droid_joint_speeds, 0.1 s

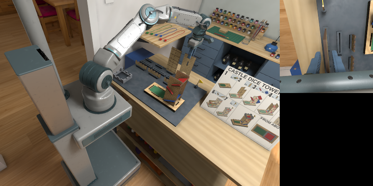R joints -15 60 -54 57 45 80 57, 719 -79 223, 0 0 -100, -100 -9 0, 26. Torso joints 560. Base. Camera -187 -489 754, 52 48 -71, 73 -67 9

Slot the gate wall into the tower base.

[-0.01, 0.02, 0.02, 0.06, 0.00, -0.07, -0.02, 0.77, 0.000, 0.000, 0.000, 0.00]
